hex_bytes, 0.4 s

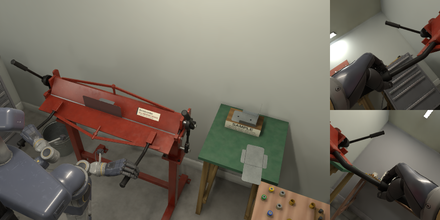R -123 1108 749, 84 53 -9, 53 -85 -3, 20, tips 14 13 125, 21 48 123, 5 47 122, -12 49 119, -28 61 109. L -698 1107 999, -64 54 55, 39 84 -37, 20, tips 15 -13 125, 20 -49 122, 5 -47 121, -12 -53 119, -28 -62 109. Base. Camera 1945, 0 69 72, 100 0 0

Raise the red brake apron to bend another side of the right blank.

82353A9B498597EADCFF080888C7DA80080080080080080080080080080080080082FAB89B167798651EFF48047797D6800800800800800800800800800800800800800800800
